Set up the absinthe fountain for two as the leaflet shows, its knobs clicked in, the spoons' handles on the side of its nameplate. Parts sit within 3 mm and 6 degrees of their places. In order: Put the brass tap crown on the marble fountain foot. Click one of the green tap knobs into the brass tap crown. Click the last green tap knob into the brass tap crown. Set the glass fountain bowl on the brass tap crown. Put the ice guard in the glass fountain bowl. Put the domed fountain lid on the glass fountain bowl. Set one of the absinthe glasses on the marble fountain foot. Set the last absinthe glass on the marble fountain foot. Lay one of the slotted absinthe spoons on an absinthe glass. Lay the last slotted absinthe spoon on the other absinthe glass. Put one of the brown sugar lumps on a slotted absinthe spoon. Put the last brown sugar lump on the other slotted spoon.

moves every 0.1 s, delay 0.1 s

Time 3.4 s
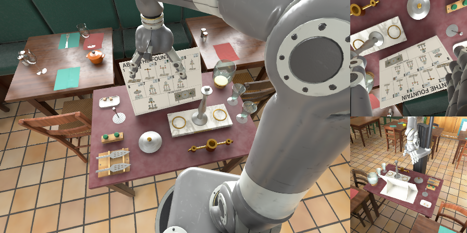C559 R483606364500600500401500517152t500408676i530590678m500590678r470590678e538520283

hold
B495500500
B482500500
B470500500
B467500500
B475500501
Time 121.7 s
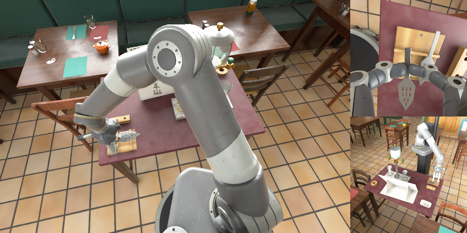C559 R428683327497600505462494592001t500485657i530608669m500510659r470606670e504548317

R540471514500482499500
R542474514499482499500
R543477515499482499500
R544480516499482499500
R544482515500481499500
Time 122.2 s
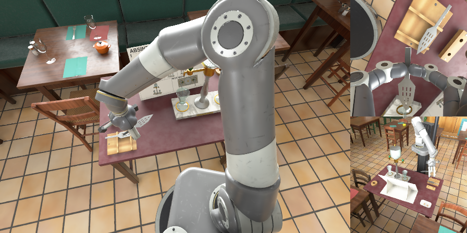C559 R447668335495600505435494576001t500485658i530607670m500510659r470607669e528536313

R544484516500481499500e539491491
R544486516499482499500
R544489517499482500500
R543491516499482500500
R542493517500482499500
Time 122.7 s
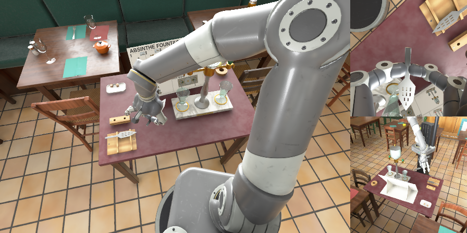C559 R472659344494600503412493547001t500485658i530607670m500510659r470607669e549530307

R542495517500482499500
R541497517500482499500
R539499518500482499500e528507500
R537502519500482499500
R536504519500482499500
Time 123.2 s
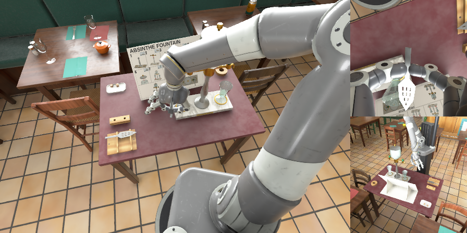C559 R497656355493600501401493510001t500485658i530607670m500510659r470607669e566531304

R531505518500483500500
R525507517500485500500
R517509516500489499500
R508511515500494499500
R501511514
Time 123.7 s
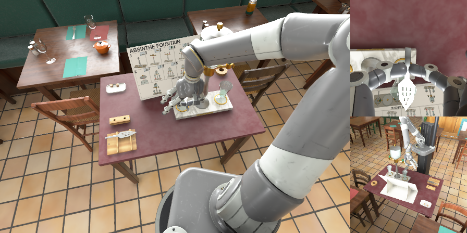C559 R512659364493600498402493480001t500485658i530607670m500510659r470607669e577537308

R499511513
R498508509501500500500
hold
hold
hold
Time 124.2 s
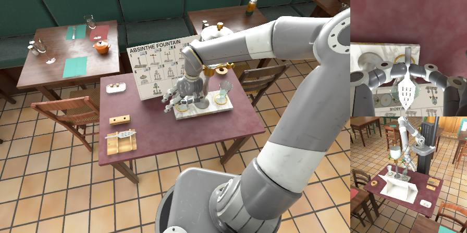C559 R512664370494600498403494478001t500485658i530607670m500510659r470607669e577542314

hold
R500504501
R501508501501501500500
R501508501
R500505500
